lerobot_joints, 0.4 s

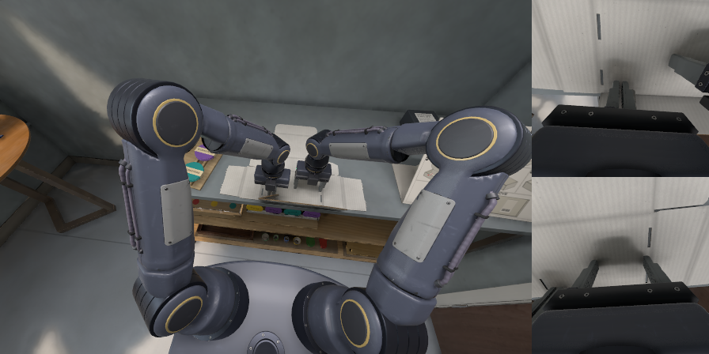R joints -6 41 14 101 -37 51 44, 458 -101 15, 1 0 -100, -2 -100 0, 82. L joints -32 40 -7 105 -19 46 39, 413 32 25, 0 0 -100, -5 -100 0, 5. Torso joints 412. Base. Head 7 54. Camera 43 8 636, 58 7 -81, 12 -99 0
{"right_j1.pos": -6.0, "right_j2.pos": 40.5, "right_j3.pos": 13.5, "right_j4.pos": 101.2, "right_j5.pos": -36.9, "right_j6.pos": 51.4, "right_j7.pos": 44.5, "right_grip.pos": 75, "left_j1.pos": -32.4, "left_j2.pos": 40.2, "left_j3.pos": -6.7, "left_j4.pos": 105.0, "left_j5.pos": -19.1, "left_j6.pos": 46.0, "left_j7.pos": 38.5, "left_grip.pos": 4, "t1.pos": 411.8, "forward.pos": 0.0, "left.pos": 0.0, "turn_left.pos": 0.0, "pan.pos": 6.9, "tilt.pos": 54.4}

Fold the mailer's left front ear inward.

{"right_j1.pos": -5.4, "right_j2.pos": 41.7, "right_j3.pos": 13.2, "right_j4.pos": 101.6, "right_j5.pos": -37.5, "right_j6.pos": 49.9, "right_j7.pos": 43.9, "right_grip.pos": 75, "left_j1.pos": -25.9, "left_j2.pos": 33.0, "left_j3.pos": -9.7, "left_j4.pos": 109.9, "left_j5.pos": -21.1, "left_j6.pos": 43.6, "left_j7.pos": 33.2, "left_grip.pos": 7, "t1.pos": 410.7, "forward.pos": 0.0, "left.pos": -0.1, "turn_left.pos": 0.0, "pan.pos": 7.0, "tilt.pos": 54.4}
